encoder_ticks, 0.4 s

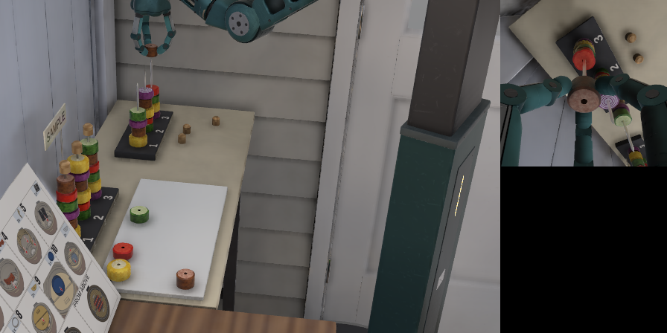R joints 3 45 70 -21 -80 -149, 654 -67 209, 0 0 -100, -80 60 0, 28, tips 0 -23 152, 19 11 152, -19 11 152. Torso joints 727. Base. Camera -451 1400 894, 42 -77 -48, -86 -51 6
2079,2555,2844,1805,1135,355,28,0,-23,152,19,11,152,-19,11,152,727,0,0,2048

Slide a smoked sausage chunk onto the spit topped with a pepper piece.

2079,2544,2819,1802,1169,369,13,0,-20,151,15,8,150,-15,8,150,727,0,0,2048
